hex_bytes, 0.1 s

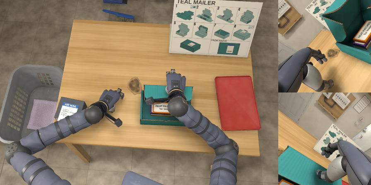R 123 1142 526, 1 95 31, 4 -31 95, 44, tips 16 18 124, 24 77 125, 6 77 125, -10 40 66, -21 40 60. L -113 1267 487, 8 98 15, -45 17 -87, 55, tips 15 -12 124, 24 -81 125, 6 -82 125, -10 -40 66, -22 -39 60. Base. Camera 2124, -1 92 39, 100 1 0

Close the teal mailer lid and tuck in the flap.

8057728258107FA7FE9EF80983B7F28007CE7F38007D07F18048007EB7FB7FF7F08008008008008008006F5800800800800800800800800800800800800800800800800800800
